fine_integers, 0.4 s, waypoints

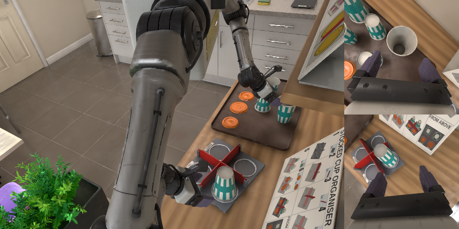R 87 -251 209, 60 38 -71, 54 -84 0, 78. L 315 313 158, 67 22 -71, 32 -95 0, 91. Base. Camera 190 -671 896, -27 71 -65, 96 26 -11
8739,-25062,20931,-26094,-7655,-10831,7842,31543,31336,15752,-27613,-4496,-11393,9148,0,0,0

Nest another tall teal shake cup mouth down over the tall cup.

8787,-25149,20932,-26097,-7657,-10830,7842,31672,31631,15375,-27582,-4550,-11399,9148,3,4,-1
